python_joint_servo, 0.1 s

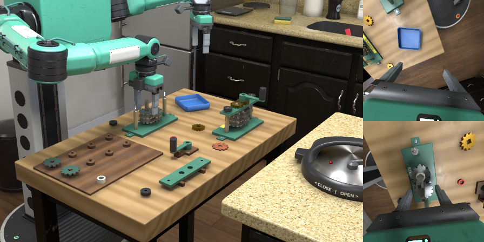R joints 89 23 -95 113 -94 85 1, 467 -16 68, 0 1 -100, 100 0 0, 61. L joints 107 72 -93 127 -78 96 -69, 436 330 203, 1 -1 -100, -82 58 -2, 110. Torso joints 620. Base. Camera 1488 -1197 699, -55 74 -40, 80 60 1
right.servo_j([1.550, 0.401, -1.662, 1.979, -1.635, 1.480, 0.015])
right.gripper.move(0.061)
left.servo_j([1.872, 1.252, -1.625, 2.220, -1.363, 1.682, -1.205])
left.gripper.move(0.110)
torso.move(0.620)
base.move(0.000, 0.000, 0.000)

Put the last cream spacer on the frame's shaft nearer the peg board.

right.servo_j([1.578, 0.401, -1.635, 1.985, -1.596, 1.504, 0.016])
